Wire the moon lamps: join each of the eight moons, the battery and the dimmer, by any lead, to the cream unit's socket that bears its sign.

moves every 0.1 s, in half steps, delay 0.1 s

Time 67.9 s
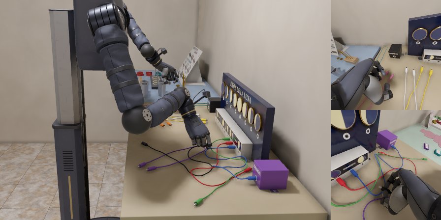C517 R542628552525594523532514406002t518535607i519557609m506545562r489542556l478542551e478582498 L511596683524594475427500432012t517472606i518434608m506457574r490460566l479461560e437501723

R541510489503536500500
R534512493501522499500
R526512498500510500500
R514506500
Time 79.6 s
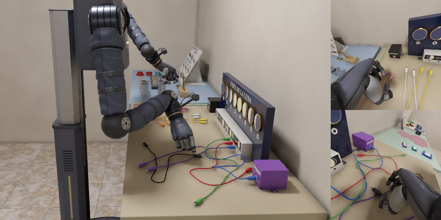C517 R528628544534594505514500401013t517528607i517567608m506543574r490541566l478539559e460588503 L511596683524594475427500432012t517472606i518434608m506457574r490460566l479461560e437501723

R517520506499528499500e488518566
R517522506500530500500e494514569
R513524505500520500500e499508548
R508524503500510500500
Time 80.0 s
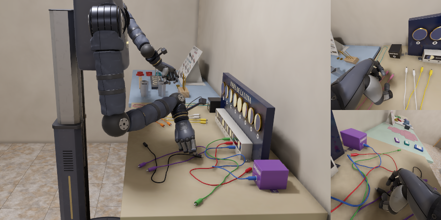C517 R531633546534594498494500400013t517528607i517567608m506543574r490541566l478539559e459592516 L511596683524594475427500432012t517472606i518434608m506457574r490460566l479461560e437501723

R506518500
R504512499
R503506500
hold
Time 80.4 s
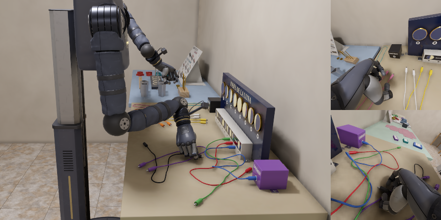C517 R532637546534594497491500400013t517528607i517567608m506543574r490541566l478539559e459592519 L511596683524594475427500432012t517472606i518434608m506457574r490460566l479461560e437501723

hold
hold
Rt500503500i500496500
R499500499t500504500i500495500
R499500499499500499500
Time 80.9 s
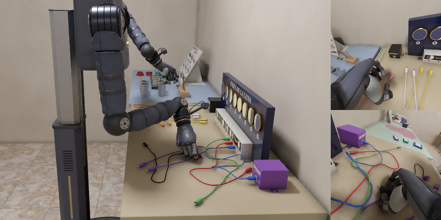C517 R533637546534594497491500400012t517528607i517566608m506543574r490541566l478539559e459592519 L511596683524594475427500432012t517472606i518434608m506457574r490460566l479461560e437501723

Rt500503500i500495500
Ri500495500
Rt500502500i500495500
Rt501502500i501495500
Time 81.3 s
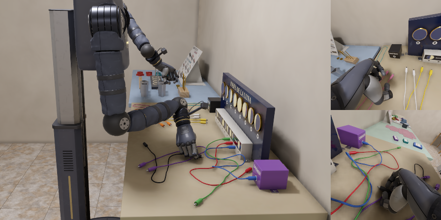C517 R532637546535594497491500400004t517532607i518560608m506543574r490541566l478539559e459592519 L511596683524594475427500432012t517472606i518434608m506457574r490460566l479461560e437501723

R500498500t500503500
R500488500t501508495i502491494m500500499r500500499l500500499
R503474500t502517489i504483488m500500497r500500497l501500497
R516462502504498502500t503524482i505478481
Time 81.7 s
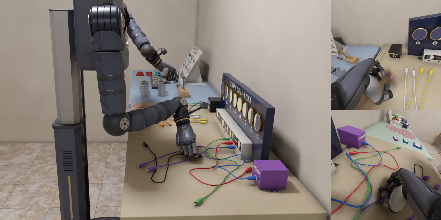C517 R532636546535594497491500400001t517534607i519557609m506543574r490541566l478539559e459592519 L511596683524594475427500432012t517472606i518434608m506457574r490460566l479461560e437501723

R530458505510492502500t502520487i504482486m500500497r500500497
R552474509514488503500t502518490i504483489m500500497r500500497l501501498e537494495
R569492512517486503500t501513493i503487492m500500497l500500498e548492499
R569506509515488505500t501511494i502488493m500500497r500500497l500500498
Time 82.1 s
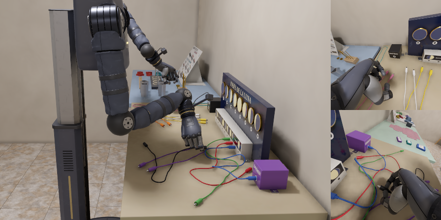C517 R539628547533594504496506400000t518535606i519557608m506544570r490541562l479540556e464592519 L511596683524594475427500432012t517472606i518434608m506457574r490460566l479461560e437501723

R555514506511492503500t501514492i503485491m500500497l500500498
R539516504507494502500t501517490i503483489m500500497r499500497l500501498
R527512502t502519488i501481487m500500497l500501498
R514506500m500500497r500501498l500501498
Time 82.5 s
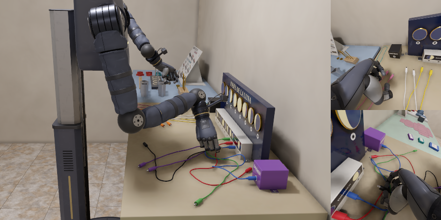C517 R551631549530594515503515401000t517535606i520556609m506544566r490540559l479540553e472590520 L511596683523594475427500432012t517472606i518434608m506457574r490460566l479461560e437501723

R506502500501500499500t502514492i503485490m500500497r500501498l500501498
Rt502511494i502488492m500501498
Rr500501499l500501499
Rr500502499
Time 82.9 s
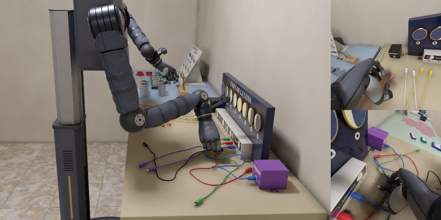C517 R553632549530594516504516401000t518535606i519556609m506544563r490541556l478541551e473590521 L511596683524594475427500432012t517472606i518434608m506457574r490460566l479461560e437501723

hold
hold
hold
hold
R510504499499500501500
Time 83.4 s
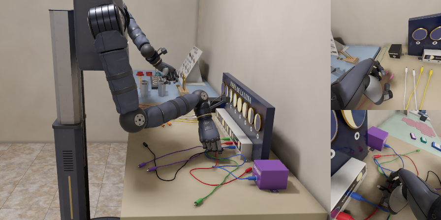C517 R553632549530594516504516401000t518535606i520556609m506545562r490543556l478542551e473590521 L511596683524594475427500432012t517472606i518434608m506457574r490460566l479461560e437501723

R521508499498502504500
R530510499500502508500
R534508501500502508500
R532506502500500506500
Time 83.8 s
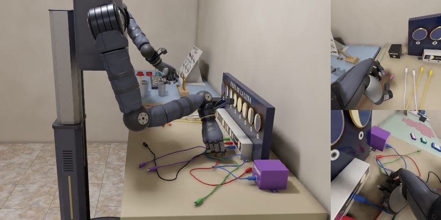C517 R557633549527595515502515401000t518535606i520556609m506545562r490543556l478542551e477589523 L511596683524594475427500432012t517472606i518434608m506457574r490460566l479461560e437501723

R530504502500500503500
R524500499
R518498499
R514500500
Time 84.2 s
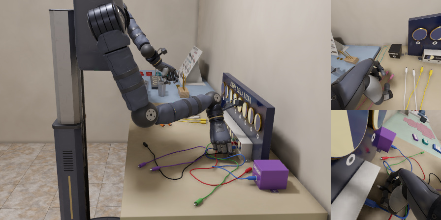C517 R564634550524596515501515401000t518535606i520556609m506545562r490543556l478542551e483587526 L511596683524594475427500432012t517472606i518434608m506457574r490460566l479461560e437501723

R511500500e513494499
R511498500500502500500
R511498500500504500500
R513496502501508501500
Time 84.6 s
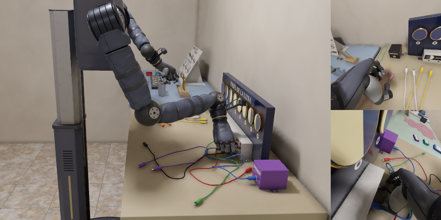C517 R566634550524596514501515401000t518535606i520556609m506545562r490543556l478542551e486585526 L511596683524594475427500432012t517472606i518434608m506457574r490460566l479461560e437501723

R517494501501510501500t503514492i502485489
R523494501500508500500t504516490i502483487
R524496499t505519488i503481485
R527498499t506522487i505479484
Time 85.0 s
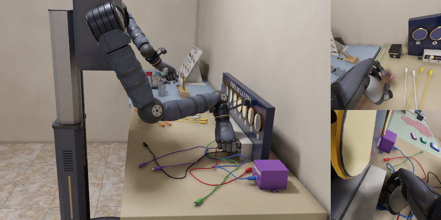C517 R568634550524596513495515401001t516535606i518556609m506545562r490543556l478542551e488584529 L511596683524594475427500432012t517472606i518434608m506457574r490460566l479461560e437501723

R530498499t507523485i506477481
R528498498t506524484
R521498499i506476480
R516496499500498497500
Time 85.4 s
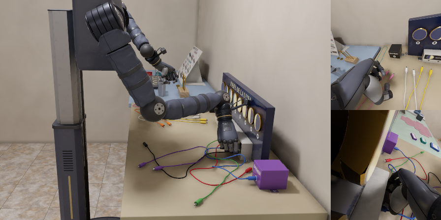C517 R570634550524596513494515401000t514536605i518557609m506545562r490543556l478542551e490583530 L510595683524594475427500432012t517472606i518434608m506457574r490460566l479461560e437501723

R508496500500496497500
R504498499501496499500
R500498500500496500500
R500498500
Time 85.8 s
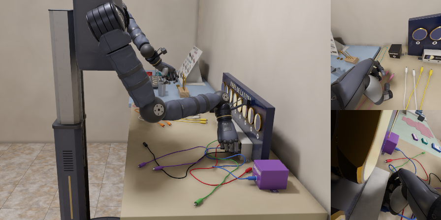C517 R570634550524596514497515401000t514536606i518557609m506545562r490543556l478542551e489584529 L511596683524594475427500432012t517472606i518434608m506457574r490460566l479461560e437501723

R500498500
hold
hold
Rt503513493i503486491 L498510486500502500500
Rt499500500i500499500 L495522469500506500500
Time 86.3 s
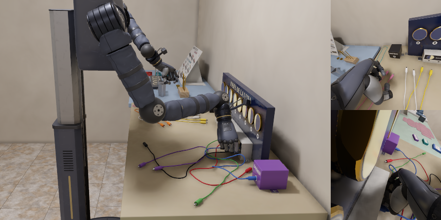C517 R570634550524596514498515401000t515536606i519557609m506545562r490543556l478542551e489584529 L511596683524594475427500431012t517472606i518434608m506457574r490460566l479461560e437501723

R500498500t500498500i500501500 L494532453500514500500
R500496500t500497500i500503500 L493540443500522500500
R494488500t500496501i500504499 L494548432500532500500
R487476498t501494501i499508499m500499503r500499502l500499501 L494554423500540500500
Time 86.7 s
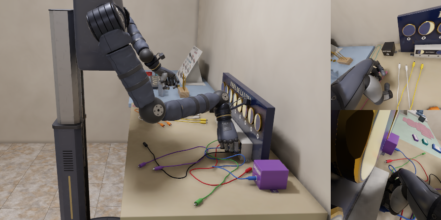C517 R570633550524596514498515401003t514534606i518558610m506545562r490543556l478542551e489584529 L510602674521594473421500439012t517472606i518434608m506457574r490460566l479461560e441510723

R472466496500496500500t502497500i499506499m500499506r500498506l501497503 L491558420500544500500
R456460494499490499500r500499504l500499504e470514465 L491556420500546500500
R437458485497480497500t502500500i500500499m500500506r500497504l500499503 L491552429500542500500
R424460475494472497500m500500506r500499505l500499506 L493550438500534500500
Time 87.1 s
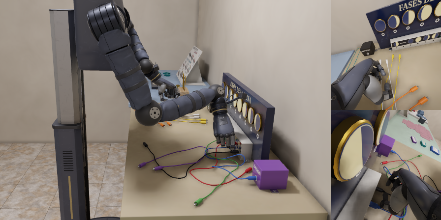C517 R564626549525596514501515401010t516529606i517565608m506543568r490541560l478540553e485586525 L508615656511594468405500468012t517472606i518434608m506457574r490460566l479461560e446525722

R422462455493464496500m500500505 L494546450500524500500
R426464435495458494500t501500500m500500502r500501503 L497540465500516500500
R429466427495454494500m500500501r500500502e423474369 L498534477500508500500
R432466424496452493500e422452359 L499528487
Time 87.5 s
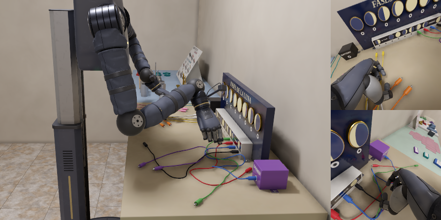C517 R548617540524596517528510404010t517529607i517565608m506543573r490540565l478539559e469588505 L507625645504594466401500488012t517472606i518434608m506457574r490460566l479461560e449537719

R433468423496452493500e418432357 L500514494
R436468423496454493500e417406359
R439468429497458491500e425380368
R443470433497464491500e440358381
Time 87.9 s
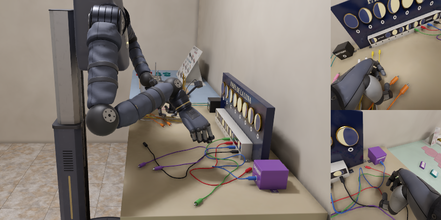C517 R533610523522595522560504420010t517529607i517565608m506543574r490540566l478539559e452573474 L507629643504594466401500489012t517472606i518434608m506457574r490460566l479461560e450540718

R449474440497472494500
R458478449499478496500
R469482461500484497500
R477488472500490500500
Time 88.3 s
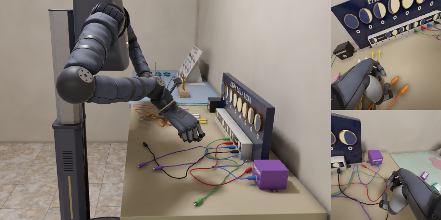C517 R522604510522594526577500436010t518529607i517565608m506543574r490540566l478539559e443541452 L507629643504594466401500489012t517472606i518434608m506457574r490460566l479461560e450540718

R486494485500494500500 L500502500
hold
hold
hold
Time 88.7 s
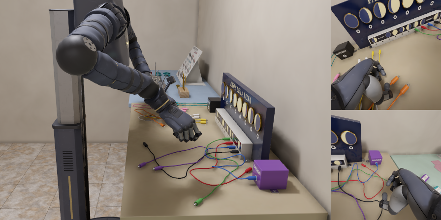C517 R518602507521594527580500440010t518529607i517565608m506543574r490540566l478539559e446526447 L507629644504594466401500489012t517472606i518434608m506457574r490460566l479461560e450540718

hold
hold
L502508493
L503516483500498500500
L503522480
